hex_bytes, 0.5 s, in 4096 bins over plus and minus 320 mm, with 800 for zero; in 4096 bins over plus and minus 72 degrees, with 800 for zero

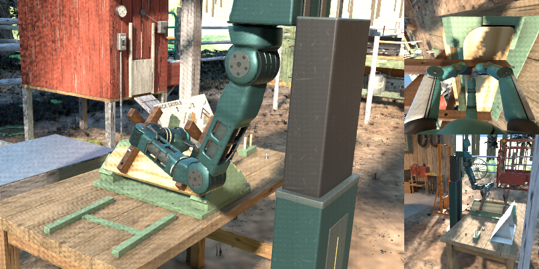R -26 486 1550, 39 71 59, -75 61 -23, 27, tips 0 -21 153, 15 9 152, -24 14 154. Base. Camera 641, 1 25 97, 100 -4 0

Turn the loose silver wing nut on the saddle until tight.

8008008007FF805821D308007F080082981B8048167F17F3800800800
